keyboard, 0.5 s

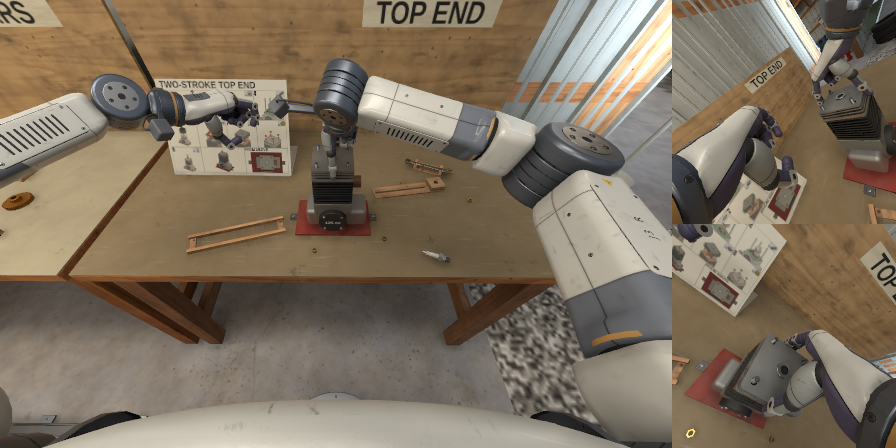R -7 351 491, 1 100 2, 0 -2 100, 96, tips 15 -8 124, 24 104 125, 7 102 125, -10 43 56, -22 42 51. L -199 299 513, 39 87 32, -67 50 -55, 20, tips 17 -22 106, 17 -71 108, 6 -43 74, -10 -40 66, -21 -39 59. Base. Head 0 50. Camera 565, 0 77 64, 100 0 0

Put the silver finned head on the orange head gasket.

R> f2 thumb -1 -46 -2 index 1 26 -5 middle 1 23 0
